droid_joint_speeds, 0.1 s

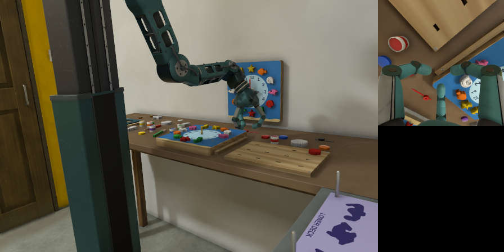R joints -61 16 77 -35 -74 -115, 338 342 57, -1 0 -100, -100 -1 1, 42, tips 0 -29 137, 25 14 136, -26 15 137. Torso joints 795. Base. Camera 523 -734 325, -36 90 -22, 93 36 -6

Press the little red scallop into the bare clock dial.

[0.60, 0.07, -0.10, 0.27, 0.40, -0.61, 0.71, 0.000, 0.000, 0.000, 0.000, 0.000, 0.000, 0.000, 0.000, 0.000, 0.000, 0.000, 0.000, 0.00]
